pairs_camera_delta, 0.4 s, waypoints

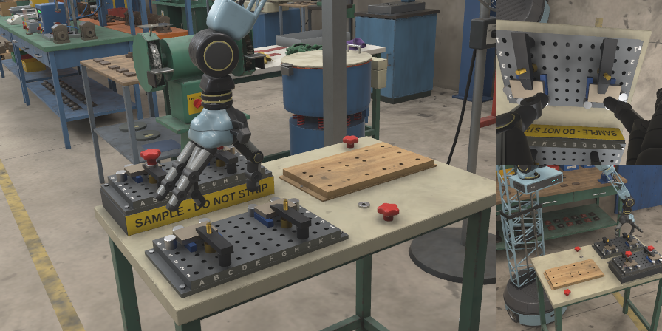R -49 50 1140, 6 93 35, -86 22 -46, 96, tips 0 -66 176, 30 124 157, 0 53 178, -30 125 157. Camera 570, -6 -93 -35

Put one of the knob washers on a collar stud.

position x=+17 y=-6 z=+32 rotation rx=+0.0 ry=-0.6 rz=-0.4 grip=-30 thumb thumb_x=+0 thumb_y=+14 thumb_z=+0 index index_x=+0 index_y=+0 index_z=+0 middle middle_x=+0 middle_y=-19 middle_z=-16 ring ring_x=+0 ring_y=+0 ring_z=+0
